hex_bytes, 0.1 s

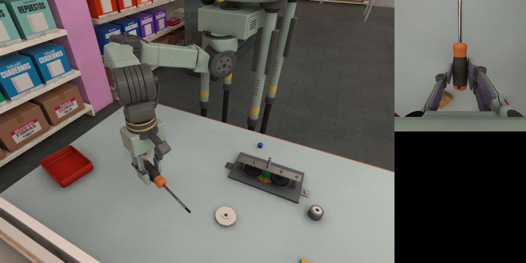R -121 448 397, 0 100 0, -73 0 -68, 31. Base. Camera 520, 0 63 78, 100 0 0

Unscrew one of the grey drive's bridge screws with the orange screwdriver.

91E7C67BC8097DD642FF9800800800
